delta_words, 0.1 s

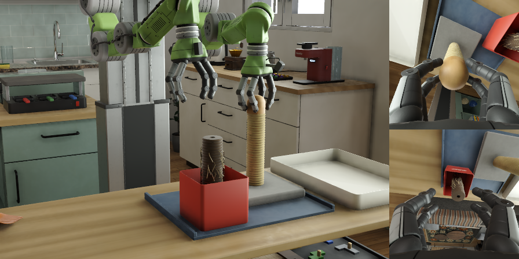R -5 220 1415, 9 99 -12, 82 0 57, 69, tips 19 -43 147, 18 43 146, -18 42 146, -18 -43 147. L 179 277 1575, 0 100 0, -70 0 -72, 41, tips 20 28 145, 18 -29 146, -18 -29 146, -18 29 146. Base. Camera 556, 0 22 98, 100 1 0

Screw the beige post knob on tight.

R right 0 open 1t500500500i500501500m500500500r500500500 L left 1 up 15 open 30t499518501i500484501m500481500r500518501 B500500500
